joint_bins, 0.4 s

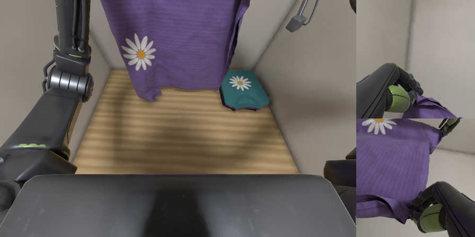R joints 98 58 -71 95 91 -37 -56, 627 -226 531, 89 -2 -45, 14 96 24, 0, tips 17 48 121, 23 60 126, 3 54 124, -12 51 122, -27 53 109. L joints 77 17 -30 99 -16 -86 73, 637 211 649, 93 -1 -36, -27 -68 -68, 0, tips 11 -56 117, 23 -54 124, 2 -61 127, -12 -52 122, -28 -53 109. Torso joints 473. Base. Head 0 60. Camera 92 -1 645, 50 0 -87, 0 -100 0

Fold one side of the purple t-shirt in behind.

123 146 126 158 114 130 161 0 128 128 128 128 128 128 128 128 128 128 128 128 128 128 128 117 135 128 161 131 100 121 0 128 128 128 128 128 128 128 128 128 128 128 128 128 128 128 129 128 128 128 128 128
